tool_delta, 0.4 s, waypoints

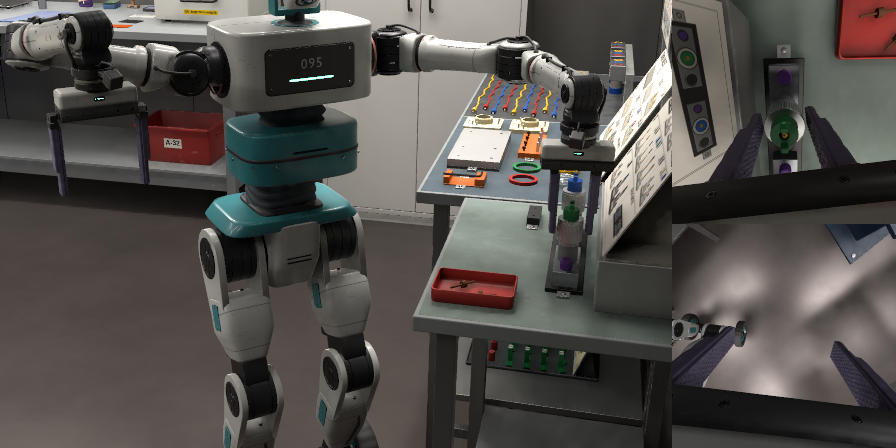R -401 525 1524, 0 100 0, -89 0 -45, 128. L 440 664 1650, 0 100 0, -99 0 14, 56. Base. Camera 771, 0 37 93, 100 1 0

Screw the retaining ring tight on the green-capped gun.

R500500500 L499500500500500397500 B500500500
